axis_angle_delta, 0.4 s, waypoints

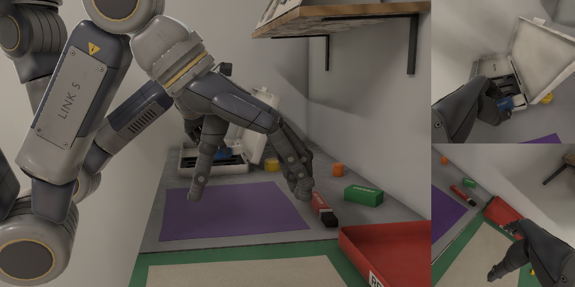R 448 -159 133, 0 0 -100, 100 0 0, 96, tips 15 -12 123, 21 106 124, 4 106 125, -13 107 122, -28 104 102. L 455 308 73, 46 6 -89, 15 -99 1, 14, tips 15 -26 124, 15 -65 125, 6 -45 63, -10 -42 56, -22 -41 51. Base. Camera 396 -544 274, 5 97 -22, 100 -6 -5

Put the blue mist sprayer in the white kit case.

right position: 0.0 0.0 0.0; rotation: -0.40 -0.92 -0.01 0.1
left position: -3.5 9.1 -0.7; rotation: 0.10 -0.16 -0.98 6.8; gripper: 0.0; thumb: 0.1 -1.4 -0.3; index: 0.2 1.4 -0.4; middle: 0.0 0.0 0.0; ring: 0.0 0.0 0.0; little: 0.0 0.0 0.0
base: 0.0 0.0 0.0
